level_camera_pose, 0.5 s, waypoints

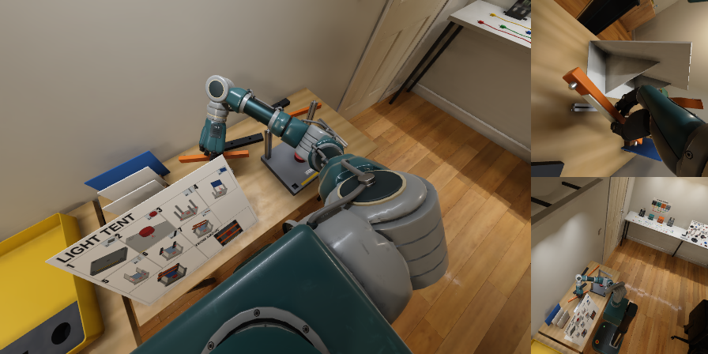R -184 537 352, -39 92 0, 6 2 -100, 13, tips 15 32 125, 25 60 126, 6 61 125, -10 42 56, -22 42 51. Base. Head -35 63. Camera 662, 0 90 44, 100 0 0
R454634338461592500506502400013t500500500i500500500m500500500r500500500l500500500 B500500500 E500500

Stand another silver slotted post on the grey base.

R441650341461591484539501408000t502518494i498490497m500492497l501500500
